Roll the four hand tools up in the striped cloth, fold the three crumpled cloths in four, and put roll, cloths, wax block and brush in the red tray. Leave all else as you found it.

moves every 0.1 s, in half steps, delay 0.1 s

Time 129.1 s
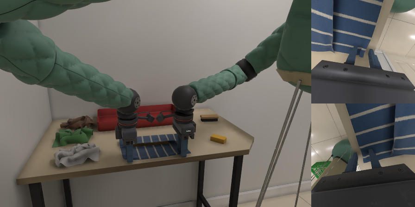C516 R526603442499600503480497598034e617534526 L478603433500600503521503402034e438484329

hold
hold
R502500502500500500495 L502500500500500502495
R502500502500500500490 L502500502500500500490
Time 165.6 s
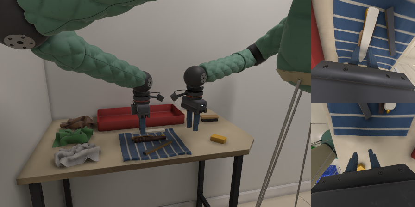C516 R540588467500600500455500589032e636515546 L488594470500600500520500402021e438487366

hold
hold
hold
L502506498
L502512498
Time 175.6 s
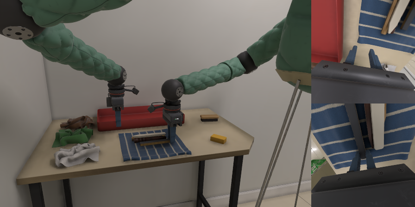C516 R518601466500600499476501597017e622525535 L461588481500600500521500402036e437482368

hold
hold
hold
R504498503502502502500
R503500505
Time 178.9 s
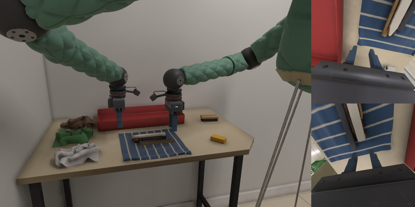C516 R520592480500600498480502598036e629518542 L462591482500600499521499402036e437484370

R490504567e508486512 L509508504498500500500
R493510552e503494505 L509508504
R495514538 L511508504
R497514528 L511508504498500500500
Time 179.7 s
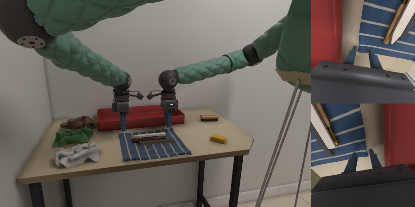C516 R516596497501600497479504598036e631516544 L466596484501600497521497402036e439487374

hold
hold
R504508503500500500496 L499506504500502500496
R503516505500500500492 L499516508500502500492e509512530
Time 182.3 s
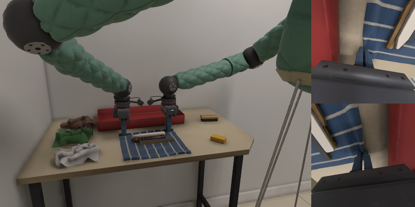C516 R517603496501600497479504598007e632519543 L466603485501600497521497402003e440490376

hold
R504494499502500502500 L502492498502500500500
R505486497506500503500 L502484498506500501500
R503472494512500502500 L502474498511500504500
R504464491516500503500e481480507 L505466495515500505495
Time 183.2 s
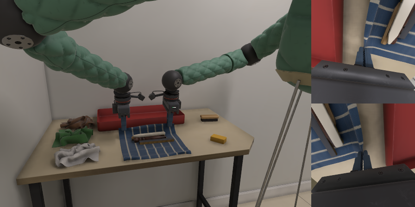C516 R518593492496599517480483596005e628515544 L466593481497599516521517404002e437486361

R507478475520500504500 L508478477521500506500
R509482475522500504500 L509482475522500504500
R509486473522500504500 L507484473522500504500
R507488471522500504500 L507488471521500506500
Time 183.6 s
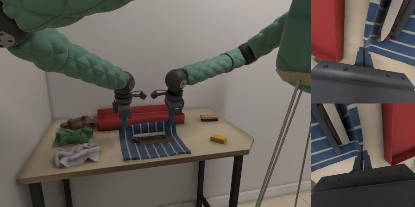C516 R519589487494595530480469593005e624514543 L467589476494595530520531407002e437485351

R509492471522500504500 L509494471521500506500
R509494471524500504500 L509496473524500504500
R509500475524500504500 L509498473524500504500e509510453
R509504475521500506500 L507502473522500504500
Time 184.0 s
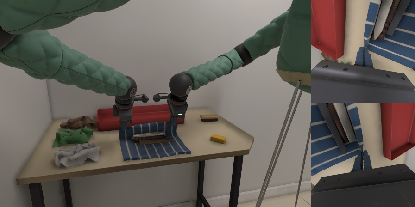C516 R520588480490587548482451585005e615516539 L469589469490587548519549415002e438487334

R508506477519500506500 L506506477521500506500
R508508479520500504495 L508508479521500506500
R506510481520500504500 L507510483519500506500
R507512485518500503500e467506480 L505512485518500503500
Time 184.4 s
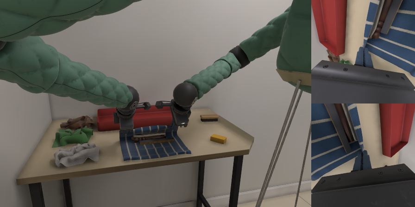C516 R521591476487579560484438577003e609519534 L470591465487579560516562423002e441491324

R506512487518500503500 L504512489518500503500
R504510491516500503500 L504512489516500503500
R504512491512500502500 L504512491513500504500
R505512495512500502500 L503512494511500504500
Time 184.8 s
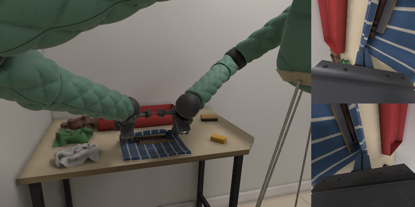C516 R522594473485571569485430569003e604521531 L470594462485571569515571431002e445496318

R505510497510500502500 L505510495510500502500
R503506496506500503500 L505506497508500501500
hold
hold
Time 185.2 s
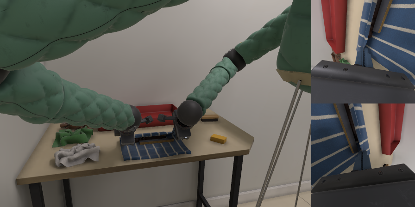C516 R522596472484567572486426566003e603522529 L471596462485567573514574435002e447500315

R504498501
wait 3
R502496500500500500515 L502496500500500500515
R504496501 L504494501
R506494503 L504494503
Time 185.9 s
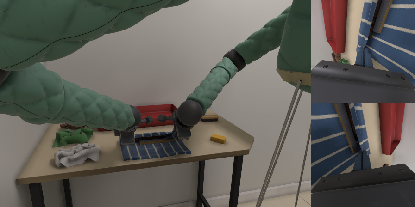C516 R522596473484567572486426566003e603522529 L471596462485567573514574435002e447499315

R506494503502500500517 L504494503500500502511
L504494503
R502496498500500500500 L504494501500500500500
R503492496496500499500 L503492494498500500500
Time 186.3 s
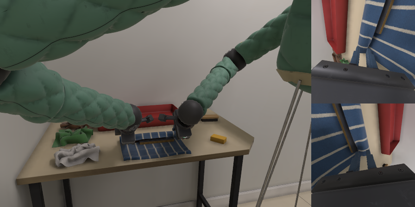C516 R523595473484567573486426565020e603522529 L471595462485567573514574434019e447499316

R504490491494500499500 L504490489494500499503
R505488485490500498500 L505488485490500498500
R506486481488500498506 L506486481488500498503
R509486475484500497500 L509486475482500497500
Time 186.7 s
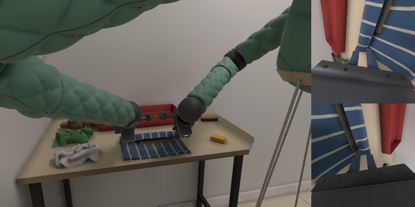C516 R523593471485571569485430570020e605522530 L471594460485571569515570431025e445495316

R510488467478500496509 L510488467478500496503
R511490463474500495500e512508502 L509488463474500495500
R511490459470500495500e514510501 L511490459471500493500
R511492459471500493500e518514499 L513494460469500492500
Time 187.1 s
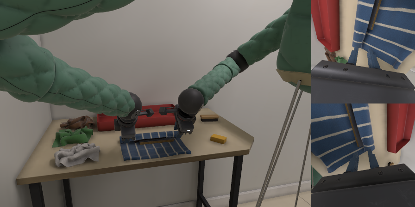C516 R525591463488582555483443581029e608524530 L473591452488582556517557420028e442487316

R509498459471500493500e519516497 L511496459469500494503
R509502461470500495500 L511500461470500495500
R511504463472500495504 L511502463472500495500e490484523
R511502463472500495500 L511504461473500493500e490484523
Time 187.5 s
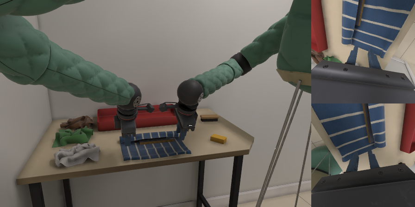C516 R526591455492593536480464591029e613528530 L475592444492593536520537409031e440482319

R511504463474500495500 L510502465473500493500
R510506465476500496500 L510506465474500495500
R508508469478500496500 L510510469476500496500
R507514471478500496500 L507514471478500496500
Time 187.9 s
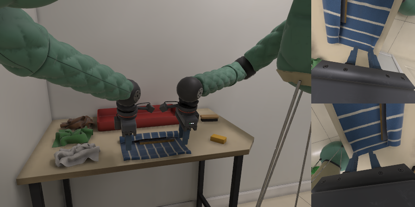C516 R528593447496598517479482596033e617533528 L477593436497598517521518404031e439481323

R507516475480500496500 L507514475482500497500
R508514479486500498500 L508512479486500498500
R507510485490500498500 L507508485490500498500
hold
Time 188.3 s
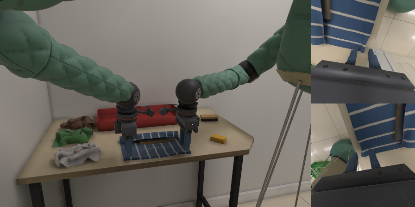C516 R529597442499600505479495598033e621536526 L478597431499600505521505402031e438481325

L502498498498500500500
hold
hold
R502506500500500500497 L504506501
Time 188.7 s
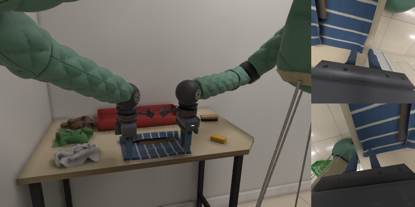C516 R529597441499600503479497598033e621536526 L478597430500600504521504402031e438481325

R502514500500500500496 L504514501500500502497
R504518501 L504516501
R504516503 L502514502500500500500
R502512502 L502510500
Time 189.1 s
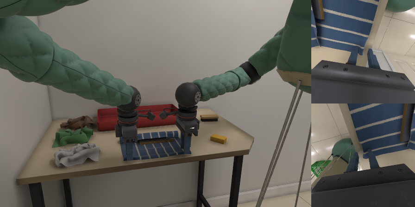C516 R529600441499600503479497598029e622538525 L478600431499600503521503402028e438484327

R502506500 L502506500
R502506498 L504506501
R502506498 L504504499
hold
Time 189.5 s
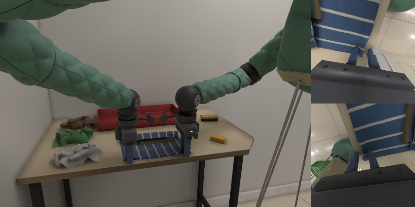C516 R529603442499600503479497598029e622538525 L478603431499600503521503402028e439484327

L502498500
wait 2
R502500502500500500494 L502498500500500500495
R502500502500500500490 L502498502500500500490
R501500504 L501498504
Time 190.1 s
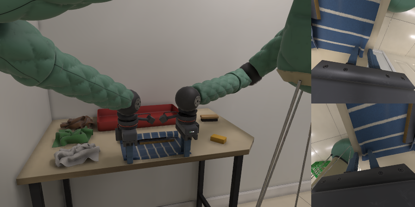C516 R529603442499600503479497598027e622538525 L478603431499600503521503402028e439484328

R501500504500500500494 L501498504500500500486
R501500504
R504500503500500500494 L502498502500500500494
R503500507500500500494 L501500506500500500494
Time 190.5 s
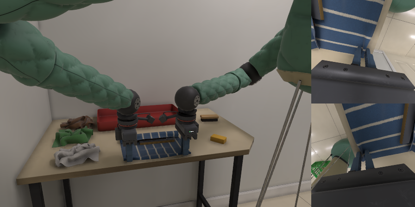C516 R529603443499600504479496598005e622538525 L478603432500600504521504402007e439485328

R501500508 L501500506
L501498504
hold
L502500502
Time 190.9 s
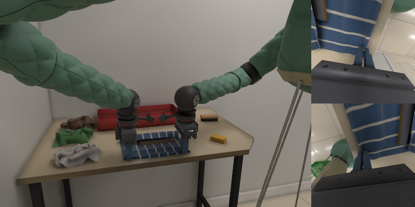C516 R529603443500600503479497598004e622538526 L477603433500600503521503402007e438485329

hold
hold
R504492503e495492505 L502492498
R504484503498500500500e495490507 L502484498498500500500
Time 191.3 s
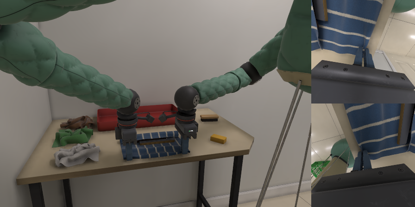C516 R529602444500600503479497598004e622537526 L477602433500600503521503402007e438485329

R502474500496500499495e497490508 L502474500496500499500
R502466502494500499500 L503466505494500501500
R501460506494500501500 L503460509494500501500
R500460512494500499500 L502458513494500499500e492484521
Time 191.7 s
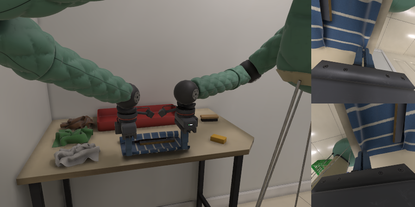C516 R528596445500600499479501598003e623535528 L477596434500600500521500402007e438482330

R499460518492500499500 L499458516492500499500
R498458524490500498500 L496458524490500498500
R497460530490500498500 L495460530490500498500
R494460533488500498500 L496460536490500498500
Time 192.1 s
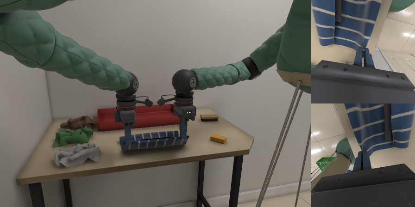C516 R527587450501600493479507598003e625531532 L476588439501600493521493402007e436479336

R495464538488500498500 L495462538488500498500
R495466542488500498500 L495466540488500498500
R495472542490500498500 L495472542488500498500
R495478542490500498500 L492476543490500498500
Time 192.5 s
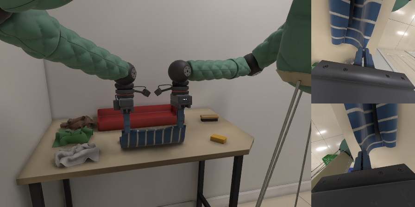C516 R526580459503599484479516597003e629527537 L474581448503599484521484404007e435478346

R493482539490500498500 L495480540490500498500e499498561
R494484535491500496500 L496484536490500498500e500496559
R497488530492500499500 L497488530492500499500
R497490526494500499500 L497490526494500499500
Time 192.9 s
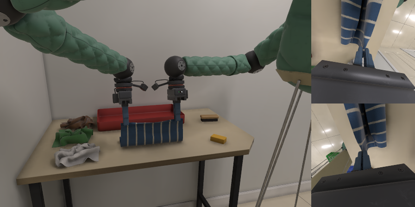C516 R524578466505597478480523595003e631525539 L473578455505597478520478405007e434477354

R499492518494500499500 L499492518496500499500
R500494512 L500492512496500499500
R501496506 L501494506
L502496502
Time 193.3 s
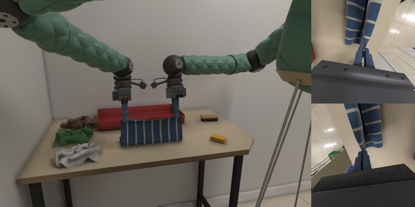C516 R523577470505597475480526594003e633524540 L472577459506597475520474406007e435477361

hold
hold
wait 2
R503500507496500499500 L501500506498500500500
R501502516492500499500e502496502 L499502516494500499500
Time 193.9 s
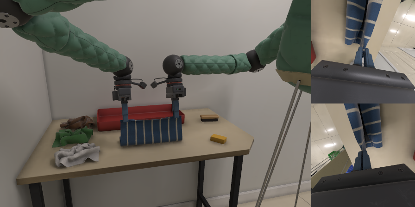C516 R523577471506596474480527594003e634524540 L471577460506596474520473406007e435477362

R497504526490500498500 L499504526490500498500
R496508534488500498500 L496506534488500498500
R496512534486500498500 L496510534488500500500
R496514534486502498500 L496514532486500499500
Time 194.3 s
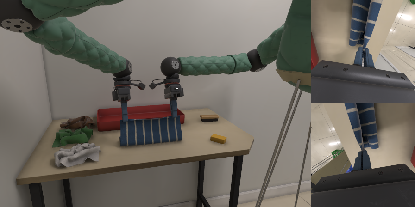C516 R522579477508593465480536591003e636523541 L470579467507594466520465408007e436479372

R496520532488502498500 L496520532486500498500
R497526528488500498500 L497524530488500498500
R495528526488500498500 L497526526488502498500
R496526522488500498500 L496526522488500498500
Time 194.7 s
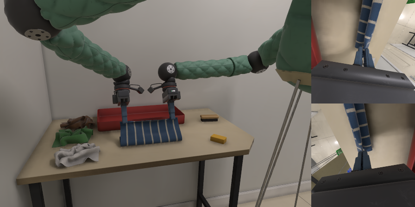C516 R520585484509589456482545588003e637525540 L469585473509589456519455412007e440483384

R499526518490500498500 L497526518490500498500e521520555
R501528514492500499500 L499526514492500499500
R503526509494500499500 L500524510494500501500
R501524506494500501500 L503524507496500501500
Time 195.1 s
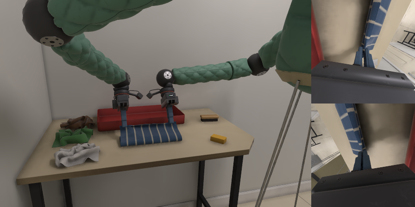C516 R519591488511586450482551584003e637528538 L468592477511586450518449416007e443487392

R502522502496500499500 L502522502496500499500
R502520500498500500500 L502520500
R502516500498500500500 L502514498
R502510498 L502510498
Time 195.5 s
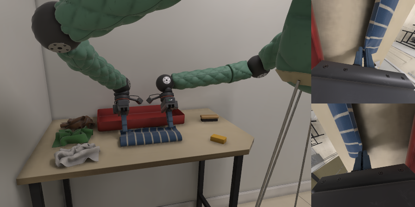C516 R519596488511585448483553583003e637530536 L468597477511585449518447417007e445490394

R502504498
hold
hold
R504498503 L502498502
R501500506 L501500506498500500500
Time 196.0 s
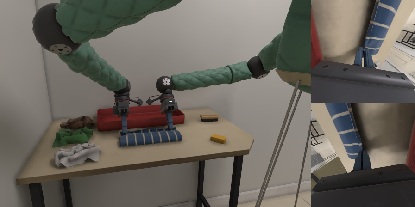C516 R519597488511585448483553583003e637531536 L468597477511585449518448417007e445491394

R501500508 L501500506
R501500506 L501498506
R501498506 L501498508
R501498506 L503498507
